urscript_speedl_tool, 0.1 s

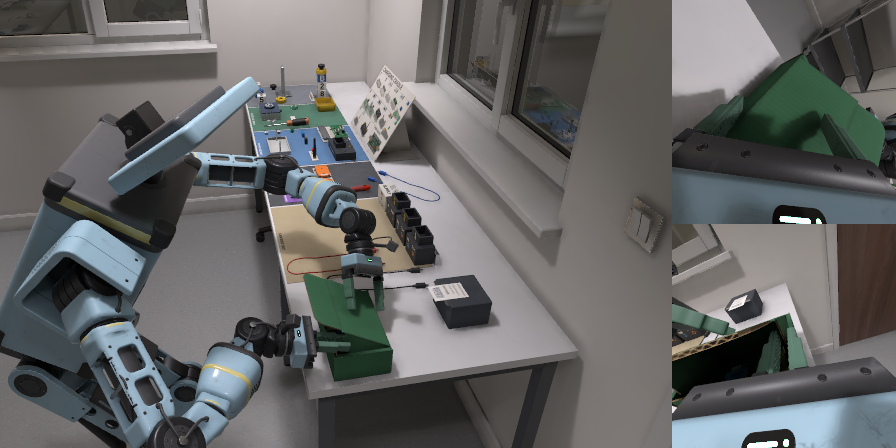R 28 892 941, 96 21 18, 16 11 -98, 12. L 83 892 1069, 10 70 -71, -63 -51 -59, 108. Base. Camera 1746, 1 53 85, 100 -1 0

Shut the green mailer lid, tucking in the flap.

speedl(in_tool([0.000, 0.000, 0.000, 0.00, 0.00, 0.00]), a=5) # right
rq_move(222) # right
speedl(in_tool([0.000, 0.000, 0.000, 0.00, 0.00, 0.00]), a=5) # left
rq_move(5) # left
set_base([0.000, 0.000, 0.00])
